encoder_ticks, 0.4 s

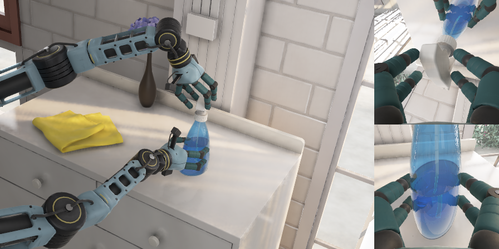R joints 71 -18 -71 33 4 -18 147, 710 206 75, 81 55 -22, 56 -83 0, 53, tips 19 -33 130, 19 36 131, -19 37 131, -19 -38 131. L joints 110 13 -87 31 -95 83 150, 714 209 239, 49 -1 -87, -58 74 -33, 44, tips 19 30 131, 19 -30 131, -19 -30 131, -19 30 131. Torso joints 699. Camera 307 -937 862, 27 82 -50, 96 -26 9
2851,1845,1238,2429,2092,1846,3725,53,19,-33,130,19,36,131,-19,37,131,-19,-38,131,3304,2201,1055,2400,970,2991,3749,44,19,30,131,19,-30,131,-19,-30,131,-19,30,131,699

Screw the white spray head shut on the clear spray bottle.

2853,1842,1235,2421,2100,1849,3721,38,19,-5,121,19,-9,113,-19,-8,114,-19,6,116,3303,2201,1055,2397,970,2989,3748,38,19,25,131,19,-25,131,-19,-25,131,-19,25,131,699
